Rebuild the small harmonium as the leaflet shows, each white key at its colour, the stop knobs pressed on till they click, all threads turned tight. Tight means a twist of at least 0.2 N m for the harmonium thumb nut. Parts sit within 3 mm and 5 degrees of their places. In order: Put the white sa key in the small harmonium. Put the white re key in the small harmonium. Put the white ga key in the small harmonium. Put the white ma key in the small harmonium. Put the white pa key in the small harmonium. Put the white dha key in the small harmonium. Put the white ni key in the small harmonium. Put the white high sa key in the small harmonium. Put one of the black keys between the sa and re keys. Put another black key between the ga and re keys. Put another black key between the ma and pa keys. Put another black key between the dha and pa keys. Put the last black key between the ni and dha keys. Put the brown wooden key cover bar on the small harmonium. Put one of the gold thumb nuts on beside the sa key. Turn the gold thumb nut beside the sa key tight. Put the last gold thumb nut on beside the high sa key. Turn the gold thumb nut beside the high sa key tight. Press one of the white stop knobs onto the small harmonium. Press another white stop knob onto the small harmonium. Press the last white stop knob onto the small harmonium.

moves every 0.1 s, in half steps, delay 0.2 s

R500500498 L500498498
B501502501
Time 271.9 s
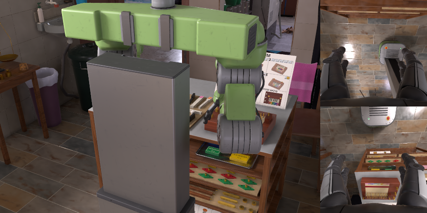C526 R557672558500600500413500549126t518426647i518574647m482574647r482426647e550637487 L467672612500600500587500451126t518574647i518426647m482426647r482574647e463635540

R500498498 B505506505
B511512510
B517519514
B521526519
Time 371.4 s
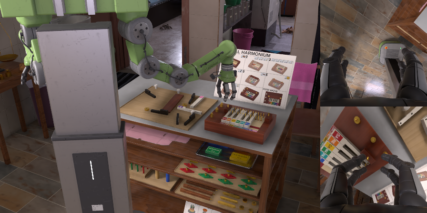C526 R575695668501600499473501596035t519475647i518526647m482525647r482474647e510650631 L333671686500600500600500501126t518574647i518426647m482426647r482574647e365635621

R391544556502560503500
R393552556501560502500
R402556551501556502500
R415550542501548502500
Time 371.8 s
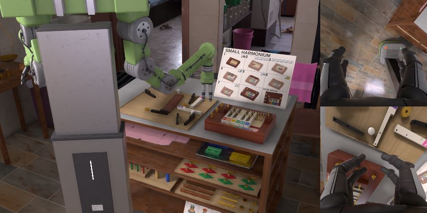C526 R552701681501600500517500599035t519475647i518526647m482525647r482474647e496658631 L333671686500600500600500501126t518574647i518426647m482426647r482574647e365635621

R441538527501532502500
R467524515501518502500
R487510506503508501500
R496502501
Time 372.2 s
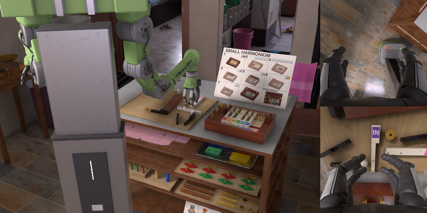C526 R535712690500600499549501587035t519475647i518526647m482525647r482474647e488663630 L333672686500600500600500501126t518574647i518426647m482426647r482574647e365635621

hold
hold
R499512498t500503500i500497500m500497500r500503500
R496528498t500509500i500491500m500491500r500508500
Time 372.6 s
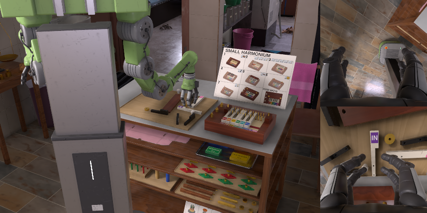C526 R533714691500600500553500585035t519475647i518526647m482525647r482474647e487663630 L333671686500600500600500501126t518574647i518426647m482426647r482574647e365635621

R498538497t500512500i500488500m500488500r500512500
R499540498t500506500i500495500m500495500r500506500
R499530498t500508497i500488496m500488496r500512496
R499516498t500502500i500497500m500497500r500502500
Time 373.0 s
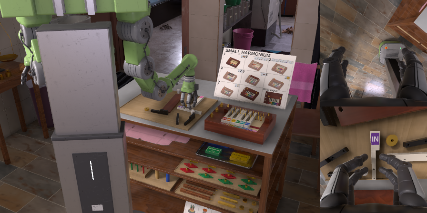C526 R533719691500600500552500585021t519482647i518519647m482519647r482480647e487664629 L333672686500600500600500501126t518574647i518426647m482426647r482574647e365635621

Rt500504499i500494498m500494498r500505498
Rt500510496i500486494m500487494r500514494
Rt500517492i500476488m500477488r500524488
Rt500514493i500479490m500480490r500521490
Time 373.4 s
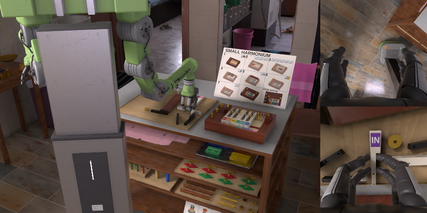C526 R533723691500600500552500585010t519487646i518513646m482513646r482486646e487665629 L333671686500600500600500501126t518574647i518426647m482426647r482574647e365635621

Ri500481491m500482492r500518492
Rt500512494i500483492m500483492
Rt500511495r500517493
Rm500484493r500516493
